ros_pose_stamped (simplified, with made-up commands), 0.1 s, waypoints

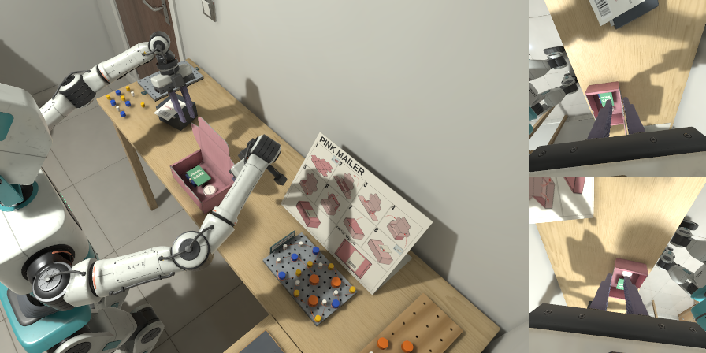R 602 -189 181, 0 47 -88, -100 -5 -3, 28. L 613 128 198, 0 -34 -94, 100 0 0, 26. Base. Camera 187 -803 1125, 39 47 -79, 77 -64 0
right_pose: {position: {x: 0.6022, y: -0.1894, z: 0.1813}, orientation: {x: -0.706, y: 0.665, z: 0.164, w: 0.178}}
right_gripper: {position: 0.0277}
left_pose: {position: {x: 0.6128, y: 0.1277, z: 0.1980}, orientation: {x: 0.698, y: 0.695, z: -0.125, w: 0.122}}
left_gripper: {position: 0.0261}
base: {forward: 0.0000, left: 0.0000, turn_left: 0.000}

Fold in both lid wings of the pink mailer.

right_pose: {position: {x: 0.6111, y: -0.1879, z: 0.1835}, orientation: {x: -0.686, y: 0.684, z: 0.173, w: 0.178}}
left_pose: {position: {x: 0.6131, y: 0.1284, z: 0.1977}, orientation: {x: 0.699, y: 0.694, z: -0.122, w: 0.124}}
base: {forward: 0.0003, left: -0.0001, turn_left: 0.000}
